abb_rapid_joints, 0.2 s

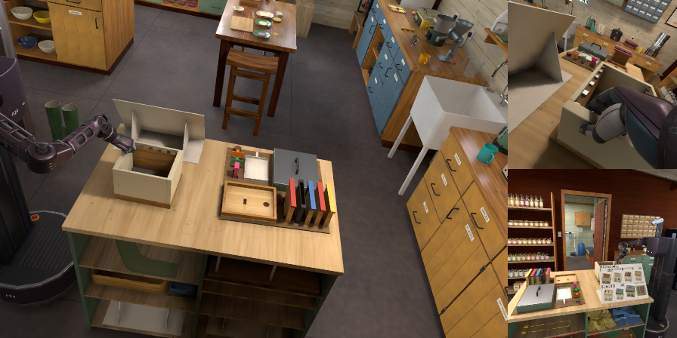R joints 74 26 -87 103 41 -65 91, 537 48 161, -1 35 -94, 100 1 0, 14, tips 15 25 104, 23 52 105, 5 52 105, -8 33 49, -18 33 44. Torso joints 762. Base. Camera 1006 -1273 1327, 5 75 -65, 98 8 17
MoveAbsJ [74.0,26.3,-86.6,102.6,40.7,-64.7,90.5], vmax, fine, tool0;
g_MoveTo 14.0;
Set_thumb [15.0,25.4,104.2];
Set_index [22.5,52.1,105.4];
Set_middle [5.4,52.0,105.1];
Set_ring [-8.2,33.4,49.4];
Set_little [-18.0,33.2,44.5];
Set_torso [762.3];
Set_base [0.0,0.0,0.0];

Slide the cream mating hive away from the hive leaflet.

MoveAbsJ [75.2,30.4,-88.0,105.3,43.4,-60.8,86.7], vmax, fine, tool0;
g_MoveTo 0.0;
Set_thumb [16.1,53.7,91.3];
Set_index [17.8,35.0,98.3];
Set_middle [4.4,37.1,98.0];
Set_ring [-8.2,34.4,47.7];
Set_little [-18.0,34.2,43.7];
Set_torso [760.8];
Set_base [-0.1,0.0,0.0];
